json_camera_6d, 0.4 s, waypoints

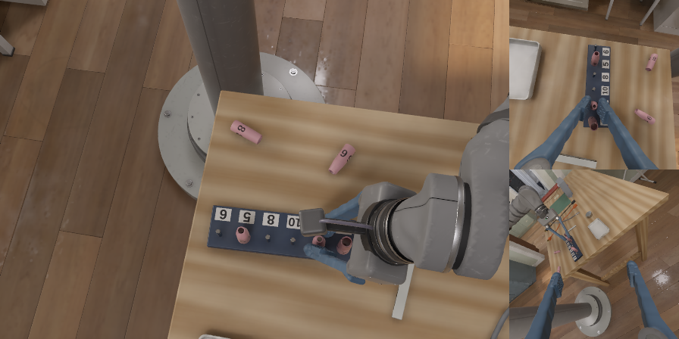R -334 77 535, 78 33 53, -46 88 12, 124. L 86 91 677, -35 17 92, 23 -94 27, 13. Camera 734, -6 -31 -95
{"right": {"position": [-0.334, 0.077, 0.535], "rotation": [0.429, 0.333, -0.839, -0.456, 0.882, 0.117], "gripper": 0.124}, "left": {"position": [0.086, 0.091, 0.677], "rotation": [-0.907, -0.304, -0.291, 0.228, -0.937, 0.266], "gripper": 0.013}}

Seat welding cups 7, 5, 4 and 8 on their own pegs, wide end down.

{"right": {"position": [-0.335, 0.077, 0.535], "rotation": [0.430, 0.333, -0.839, -0.456, 0.882, 0.117], "gripper": 0.124}, "left": {"position": [0.086, 0.093, 0.680], "rotation": [-0.906, -0.301, -0.298, 0.222, -0.937, 0.270], "gripper": 0.029}}
